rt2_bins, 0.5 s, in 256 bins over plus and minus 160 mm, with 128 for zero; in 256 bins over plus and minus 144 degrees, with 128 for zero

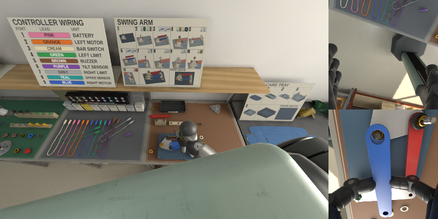R 300 -163 885, 2 1 -100, 99 -13 2, 18, tips 0 -19 128, 23 90 140, 0 16 130, -23 89 140. L 361 428 1342, 0 0 -100, 0 -100 0, 126, tips 0 76 145, 23 -74 147, 0 -74 147, -23 -74 147. Base. Head -13 56. Camera 122 -15 1577, 54 -13 -83, -22 -97 0

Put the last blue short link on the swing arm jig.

0 127 128 109 128 128 128 250 128 128 128 128 128 128 128 128 128 128 128 128 128 128 128 128 128 128 0 128 128 128 128 128 128 128 128 128 128 128 128 128 128 128 128 128
